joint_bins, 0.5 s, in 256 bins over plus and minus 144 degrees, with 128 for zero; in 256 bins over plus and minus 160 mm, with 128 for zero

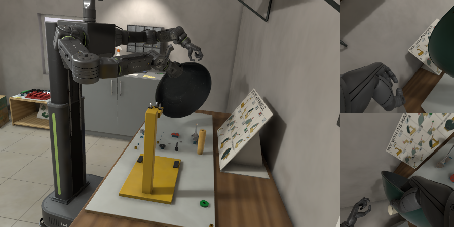R joints 70 45 -73 106 94 -27 113, 540 16 353, -7 99 11, 71 13 -69, 0, tips 15 34 104, 18 45 106, 3 41 105, -10 35 101, -22 39 91. L joints 89 71 -79 112 60 -58 44, 572 300 345, 25 -2 -97, -96 8 -26, 7, tips 14 -26 90, 15 -54 92, 5 -37 62, -8 -34 55, -18 -32 50. Torso joints 782. Base. Camera 834 -1193 538, -24 91 -33, 96 28 8

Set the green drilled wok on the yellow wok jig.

124 129 128 128 117 140 148 1 126 128 128 128 128 128 128 128 128 128 129 127 128 128 128 128 128 128 128 128 128 128 23 128 128 128 128 128 128 128 128 128 128 128 128 128 128 128 130 128 128 128
